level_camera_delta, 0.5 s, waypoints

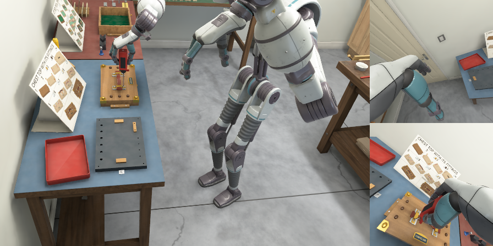R -236 889 1532, -3 100 7, -98 -2 -19, 35, tips 28 29 153, 30 85 155, 6 84 154. L 111 491 859, 0 100 0, 86 0 51, 119, tips 21 14 152, 30 -130 154, 6 -130 154. Base. Camera 1906, 6 64 77, 99 -10 0

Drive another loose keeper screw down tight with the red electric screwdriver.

R500514500501500500485t500537487i499474492m500489496 L500500500 B500500500
